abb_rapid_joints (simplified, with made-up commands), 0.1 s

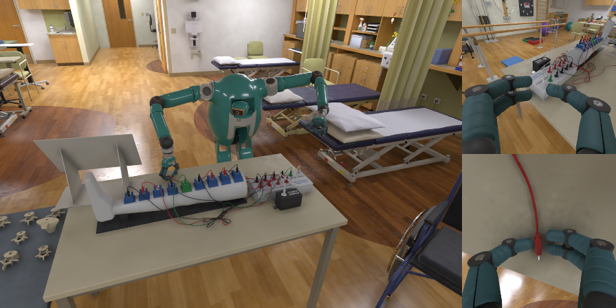R joints 37 88 -51 87 -89 63 -114, 384 -539 2, 0 0 -100, 55 -84 0, 19, tips 0 -18 129, 12 18 130, -12 18 130. L joints 78 100 -93 110 -141 -23 -43, 524 310 253, 69 -67 -28, -70 -72 -1, 19, tips 0 19 130, 12 -17 130, -12 -17 130. Torso joints 474. Base. Camera 1743 -628 912, -83 28 -49, 31 95 2
T_ROB_R: MoveAbsJ [36.6,87.6,-51.4,87.2,-89.4,62.6,-114.3], v10, fine, tool0;
T_ROB_R: g_MoveTo 18.9;
T_ROB_R: Set_thumb [0.0,-18.3,129.3];
T_ROB_R: Set_index [11.5,17.6,130.5];
T_ROB_R: Set_middle [-11.5,17.8,130.5];
T_ROB_L: MoveAbsJ [78.2,100.5,-93.0,109.6,-140.8,-22.9,-42.5], v10, fine, tool0;
T_ROB_L: g_MoveTo 18.7;
T_ROB_L: Set_thumb [0.0,18.7,129.6];
T_ROB_L: Set_index [11.5,-17.3,130.5];
T_ROB_L: Set_middle [-11.5,-17.0,130.5];
Set_torso [473.6];
Set_base [0.0,0.0,0.0];

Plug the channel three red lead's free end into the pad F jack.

T_ROB_R: MoveAbsJ [36.6,87.0,-51.6,86.8,-89.9,62.4,-114.1], v40, fine, tool0;
T_ROB_R: Set_thumb [0.0,-18.2,129.4];
T_ROB_R: Set_index [11.5,17.4,130.3];
T_ROB_R: Set_middle [-11.5,18.2,131.0];
T_ROB_L: MoveAbsJ [78.1,100.4,-93.0,109.5,-140.8,-23.0,-42.6], v10, fine, tool0;
T_ROB_L: g_MoveTo 18.6;
T_ROB_L: Set_thumb [0.0,18.6,129.7];
T_ROB_L: Set_index [11.5,-17.7,130.5];
T_ROB_L: Set_middle [-11.5,-17.4,130.6];
